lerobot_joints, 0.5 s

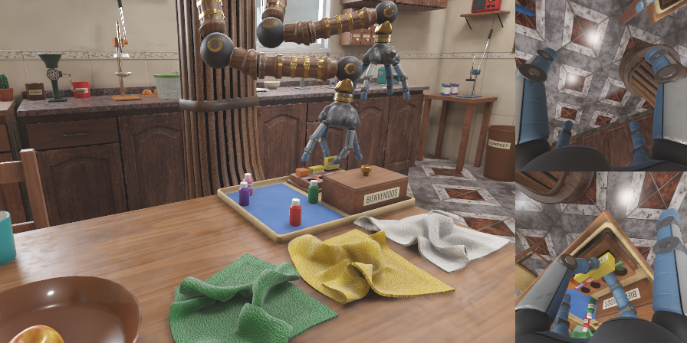R joints 39 22 -80 83 15 -95 53, 560 -114 76, -4 -16 -99, 97 -25 0, 18, tips 0 -18 178, 129 0 171, 0 19 178, -115 0 177. L joints -73 40 99 114 -41 -103 50, 539 222 259, 0 0 -100, 0 -100 0, 195, tips 0 110 179, 110 0 179, 0 -110 179, -110 0 179. Torso joints 608. Base. Camera 1151 -1104 389, -65 70 -30, 73 68 0
{"right_j1.pos": 39.0, "right_j2.pos": 21.5, "right_j3.pos": -79.7, "right_j4.pos": 83.5, "right_j5.pos": 15.5, "right_j6.pos": -94.9, "right_j7.pos": 53.3, "right_grip.pos": 9, "right_thumb_x.pos": 0.0, "right_thumb_y.pos": -18.1, "right_thumb_z.pos": 178.2, "right_index_x.pos": 128.9, "right_index_y.pos": 0.0, "right_index_z.pos": 171.2, "right_middle_x.pos": -0.1, "right_middle_y.pos": 19.0, "right_middle_z.pos": 177.9, "right_ring_x.pos": -115.4, "right_ring_y.pos": 0.0, "right_ring_z.pos": 177.0, "left_j1.pos": -72.8, "left_j2.pos": 40.3, "left_j3.pos": 98.8, "left_j4.pos": 114.5, "left_j5.pos": -41.1, "left_j6.pos": -103.0, "left_j7.pos": 50.2, "left_grip.pos": 100, "left_thumb_x.pos": 0.0, "left_thumb_y.pos": 109.7, "left_thumb_z.pos": 178.9, "left_index_x.pos": 109.8, "left_index_y.pos": 0.0, "left_index_z.pos": 178.8, "left_middle_x.pos": 0.0, "left_middle_y.pos": -109.8, "left_middle_z.pos": 178.8, "left_ring_x.pos": -109.8, "left_ring_y.pos": 0.0, "left_ring_z.pos": 178.8, "t1.pos": 607.6, "forward.pos": 0.0, "left.pos": 0.0, "turn_left.pos": 0.0}

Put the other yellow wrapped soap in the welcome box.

{"right_j1.pos": 38.7, "right_j2.pos": 21.3, "right_j3.pos": -79.5, "right_j4.pos": 82.2, "right_j5.pos": 15.2, "right_j6.pos": -93.7, "right_j7.pos": 53.2, "right_grip.pos": 1, "right_thumb_x.pos": 0.0, "right_thumb_y.pos": -11.8, "right_thumb_z.pos": 175.1, "right_index_x.pos": 129.3, "right_index_y.pos": 0.0, "right_index_z.pos": 170.5, "right_middle_x.pos": 0.1, "right_middle_y.pos": 10.4, "right_middle_z.pos": 173.3, "right_ring_x.pos": -115.1, "right_ring_y.pos": 0.0, "right_ring_z.pos": 177.1, "left_j1.pos": -72.8, "left_j2.pos": 40.3, "left_j3.pos": 98.8, "left_j4.pos": 114.5, "left_j5.pos": -41.1, "left_j6.pos": -102.9, "left_j7.pos": 50.2, "left_grip.pos": 100, "left_thumb_x.pos": 0.0, "left_thumb_y.pos": 109.7, "left_thumb_z.pos": 178.9, "left_index_x.pos": 109.8, "left_index_y.pos": 0.0, "left_index_z.pos": 178.8, "left_middle_x.pos": 0.0, "left_middle_y.pos": -109.8, "left_middle_z.pos": 178.8, "left_ring_x.pos": -109.8, "left_ring_y.pos": 0.0, "left_ring_z.pos": 178.8, "t1.pos": 607.6, "forward.pos": 0.0, "left.pos": 0.0, "turn_left.pos": 0.0}
